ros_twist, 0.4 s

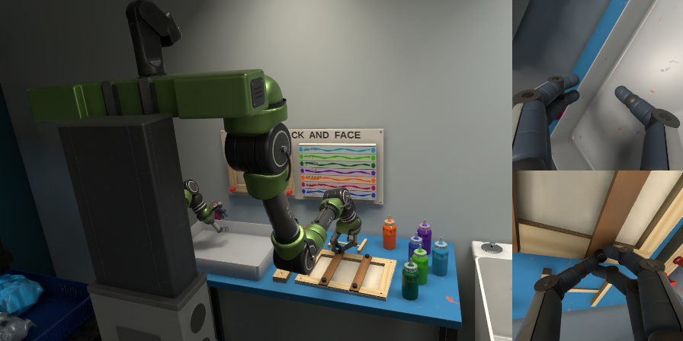R 608 -286 36, 11 30 -95, -38 89 24, 0, tips 0 -7 142, 12 16 147, -12 -3 142. L 640 222 87, 72 -26 -64, -68 -44 -59, 46, tips 0 32 145, 12 -31 147, -12 -31 147. Base. Camera -713 -571 805, 87 40 -30, 39 -92 -10

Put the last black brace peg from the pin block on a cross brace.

right_twist: {linear: {x: 0.007, y: -0.001, z: 0.018}, angular: {x: 0.00, y: 0.00, z: 0.00}}
right_gripper: {position: 0.000}
right_thumb: {thumb_x: 0.000, thumb_y: -0.054, thumb_z: 0.028}
right_index: {index_x: 0.000, index_y: 0.068, index_z: 0.028}
right_middle: {middle_x: 0.000, middle_y: 0.025, middle_z: 0.013}
left_twist: {linear: {x: 0.001, y: -0.001, z: 0.000}, angular: {x: 0.00, y: 0.00, z: 0.00}}
left_gripper: {position: 0.046}
left_thumb: {thumb_x: 0.000, thumb_y: 0.000, thumb_z: 0.000}
left_index: {index_x: 0.000, index_y: 0.000, index_z: 0.000}
left_middle: {middle_x: 0.000, middle_y: 0.000, middle_z: 0.000}
cmd_vel: {linear: {x: 0.000, y: 0.000}, angular: {z: 0.000}}
